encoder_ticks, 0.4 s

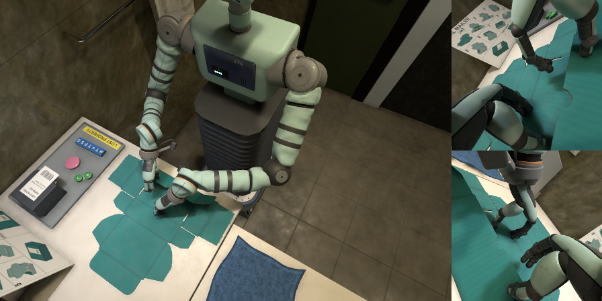R joints 25 19 -25 113 41 -94 48, 478 -99 864, 9 4 -99, 94 33 10, 36, tips 13 12 105, 17 61 105, 4 61 105. L joints 50 19 -47 84 52 -75 44, 526 -13 835, 0 -1 -100, -81 58 -1, 38, tips 12 -12 105, 18 -62 106, 3 -63 106. Torso joints 264. Base. Camera 656 328 1757, -42 -26 -87, -50 87 -2
2330,2263,1765,3328,2520,983,2596,36,13,12,105,17,61,105,4,61,105,2614,2260,1518,3003,2644,1190,2546,38,12,-12,105,18,-62,106,3,-63,106,264,0,0,2048

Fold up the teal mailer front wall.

2232,2350,1803,3472,2540,1053,2544,19,12,28,103,17,60,105,4,61,105,2608,2260,1514,2997,2639,1198,2541,40,13,-10,105,18,-65,106,3,-61,106,263,0,0,2048
